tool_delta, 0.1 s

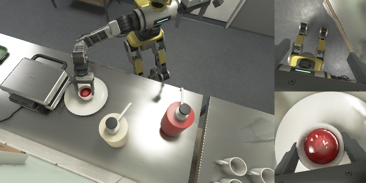R -281 821 391, -1 87 -50, -100 1 3, 76. L 235 481 583, 0 100 0, -90 0 -44, 110. Camera 1758, 2 90 44, 100 -2 0

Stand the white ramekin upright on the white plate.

R490507508499500501492 L500500500
